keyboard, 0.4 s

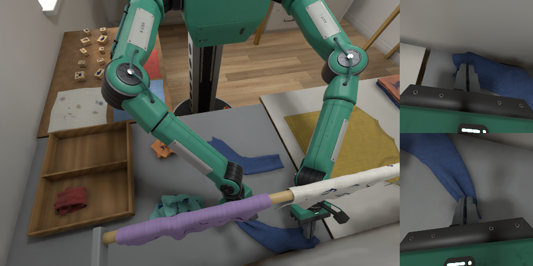R 159 702 92, 28 88 -37, -79 -1 -62, 4. L 386 702 42, 15 76 -63, -97 -1 -24, 3. Base. Camera 719, 2 85 52, 100 -3 0

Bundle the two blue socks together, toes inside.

R> a3 r13 w12 x3 L> a3 r13 w12 x3
